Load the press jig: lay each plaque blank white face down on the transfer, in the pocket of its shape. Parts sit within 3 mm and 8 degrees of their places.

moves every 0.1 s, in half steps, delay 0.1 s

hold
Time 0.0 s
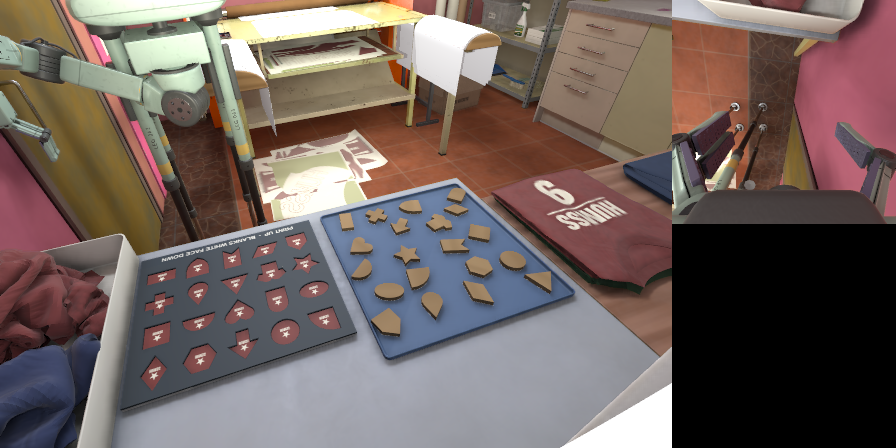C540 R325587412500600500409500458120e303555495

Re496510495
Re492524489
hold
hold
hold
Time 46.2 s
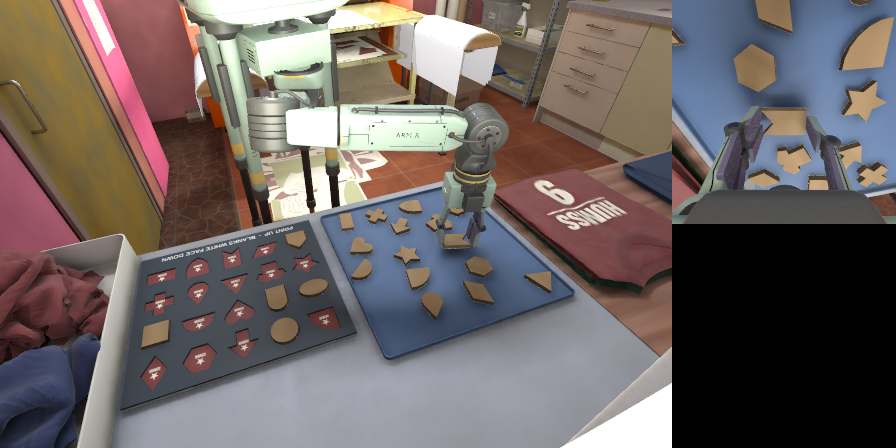C540 R559626386500600500400500500055e468562396

R417480498500464500500e420494512
R392484497500452500500e395504518
R377492498502446501500e386510526
R373498498502444501500e382516536
R373500498501444503500e387520544
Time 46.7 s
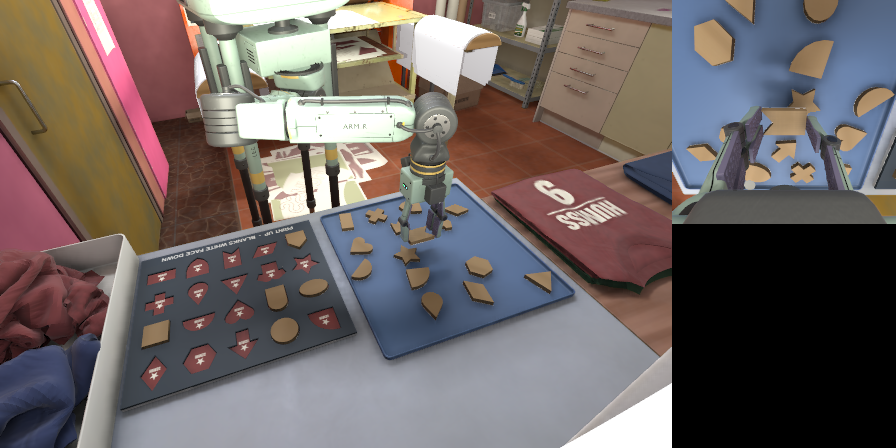C540 R532622385501600499408501460055e439563403

R368500497501442503500e390530550
R371500497501444503500e395530558
R368502497501444503500e398532567
R368502497502444501500e406534574
R371500497502442501500e412536580
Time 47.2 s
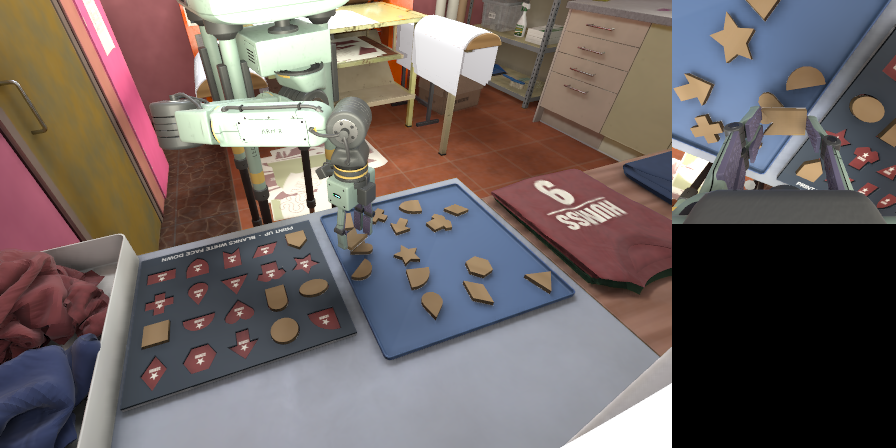C540 R496622385501600499442500418055e410572421

R373500498501444503500e426534579
R368502497501442503500e433508591
R373500498500444500500e444498592
R373502498499444502500e452500590
R376508497499446502500e461496587
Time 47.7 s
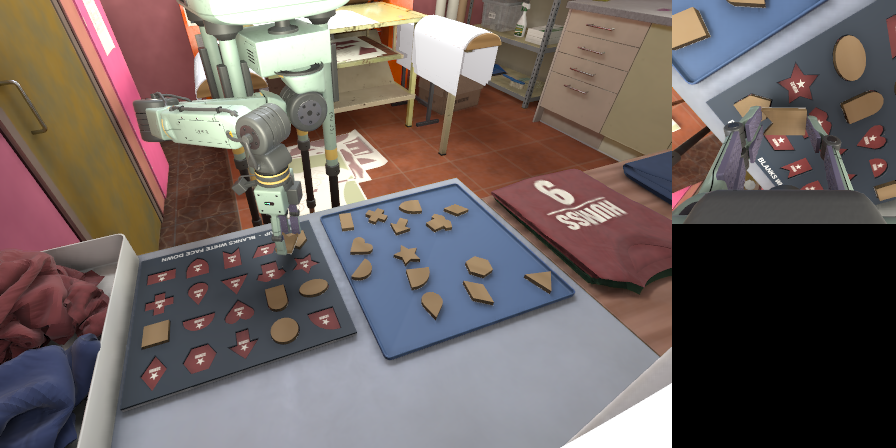C540 R461622384501600500492500400055e392576445

R384514498501450503500e470506573
R406518497499458502500e479518553
R438522498500470500500
R471522498502486501500
R489516498501494503500
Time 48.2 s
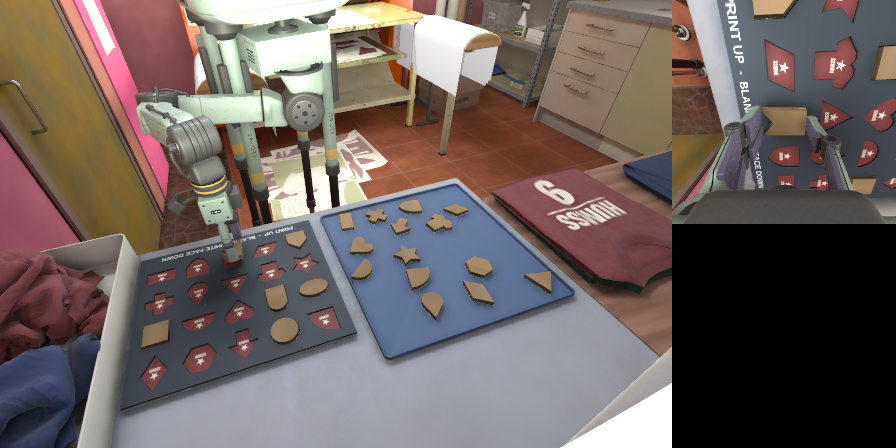C540 R436626383501600500530500405055e387580458

R498506499
hold
hold
R500506500
R500514500
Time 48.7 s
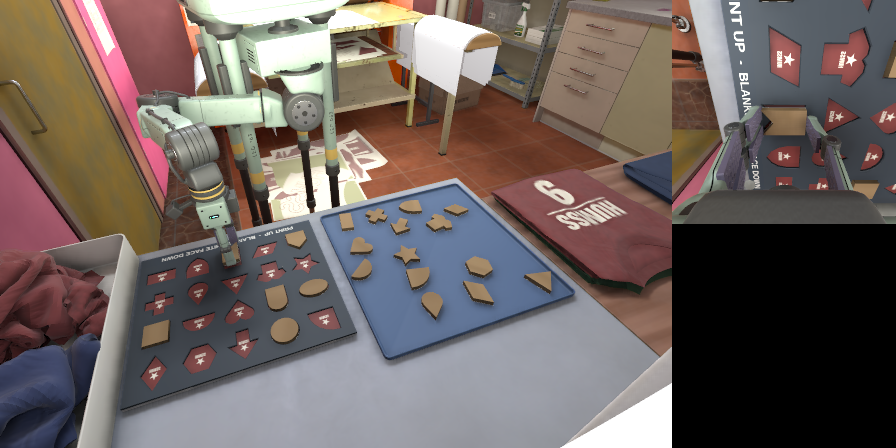C540 R435628383500600500531500405055e387581458

R500516500
R500512500
R500508500
hold
hold
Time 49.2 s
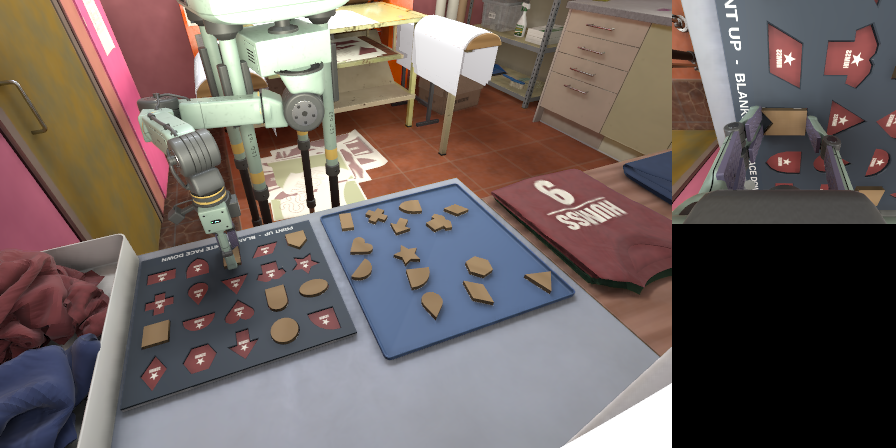C540 R435631383500600500531500405055e387582458

R500502500500502500510
R500502500500502500505
hold
hold
R500494500
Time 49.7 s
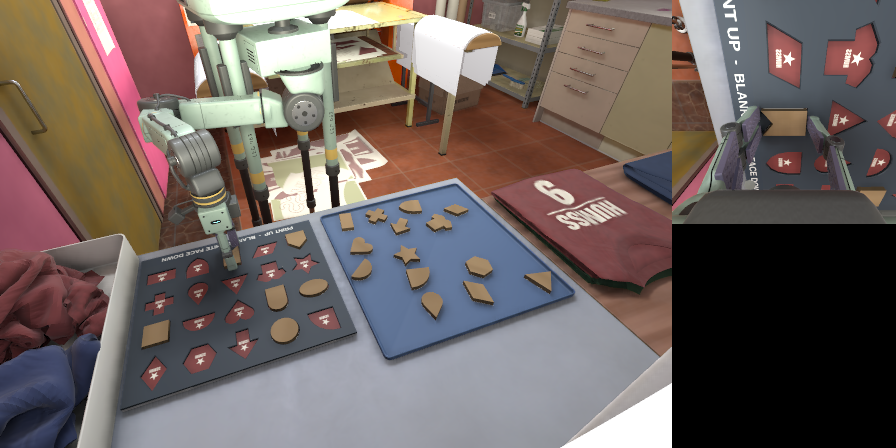C540 R435631383500600500530500405060e387582458

R500482500
R504472500500498500494
R512470500500494500500e503480495
R531474503500486500500e507480485
R561480504500476500500e513484468
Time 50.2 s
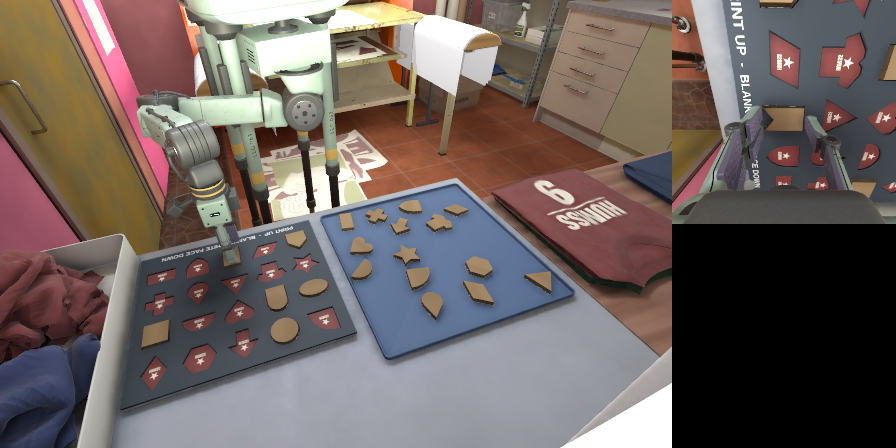C540 R437625383500600500533500406054e388579457

R588484505500466500500e520488449
R602488506500458500500e524494437
R615492507501454498500e534492425
R615498507501454498500e541494422
R615500507500454500500e547496419
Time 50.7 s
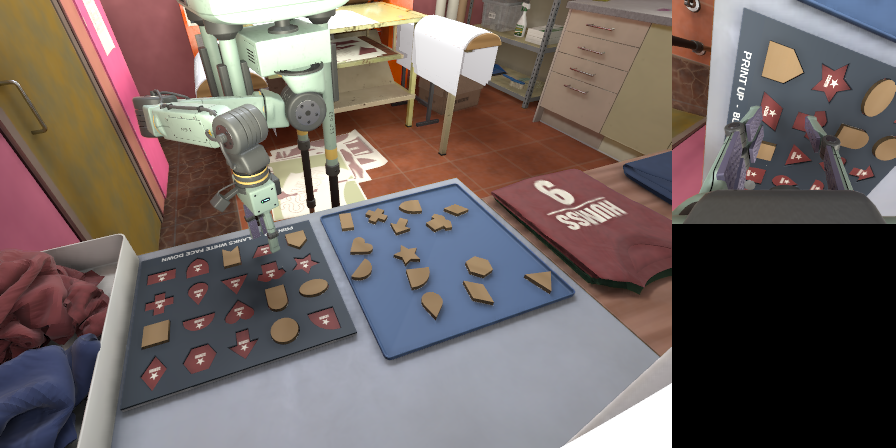C540 R464622385500600500565500424054e396576439

R617500508500454500500e555494417
R615502507498454499500e560496420
R615504507499452497500e569500420
R608508507501456498500e570502428
R596514507501462498500e568502438
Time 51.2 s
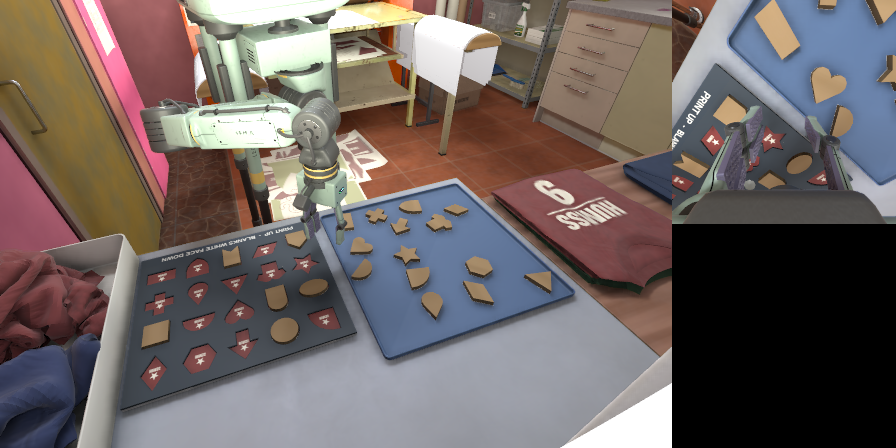C540 R495622387500600500592500460054e414575416

R570520505500472500500
R541522502498484499500
R518518501499492497500
R504508500
hold
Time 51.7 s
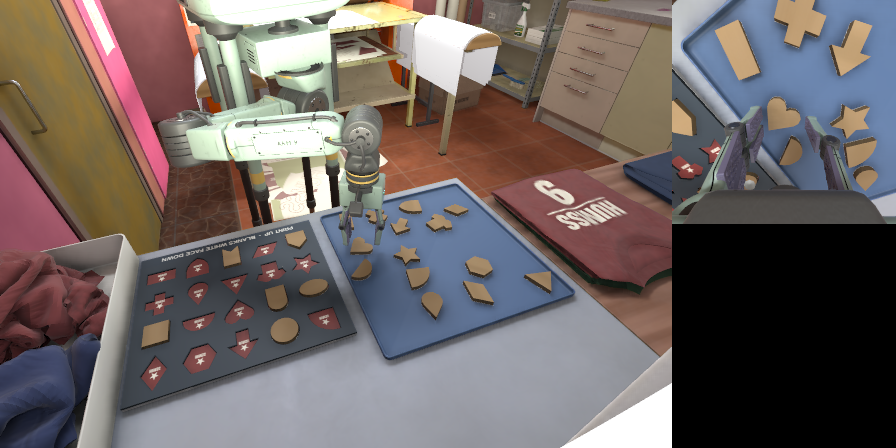C540 R509627388500600500598500478054e422577409

hold
R500512500
R500524500
R498522499
R498514499500502500486
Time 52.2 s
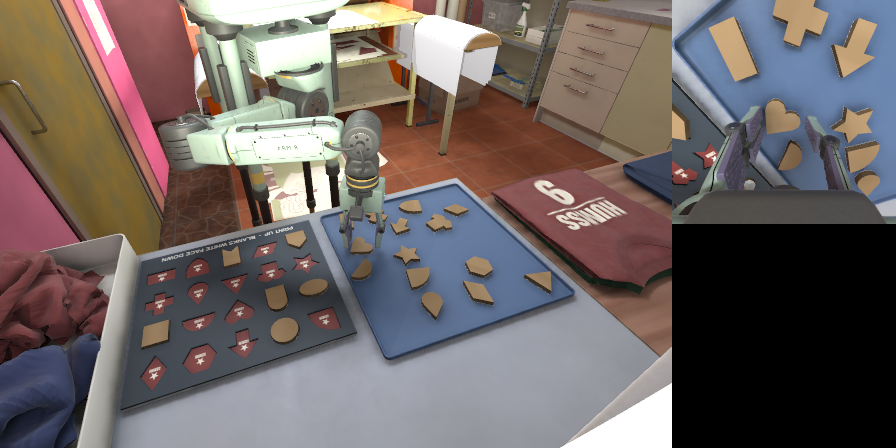C540 R509630388500600500598500478054e421579409

R500506500
hold
hold
hold
hold
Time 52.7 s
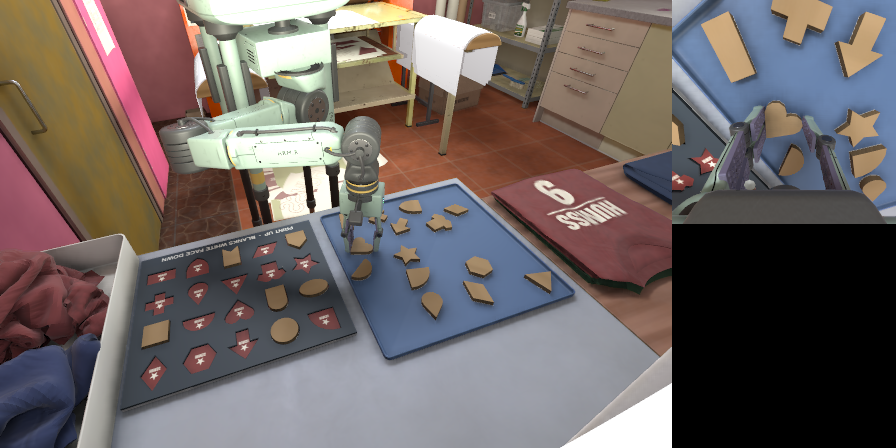C540 R509632388500600500597500477047e421579409

R500498500
R500484500
R498470499
R493468496500504500500
R485472491500514500500e491476511
R462476474500534500500
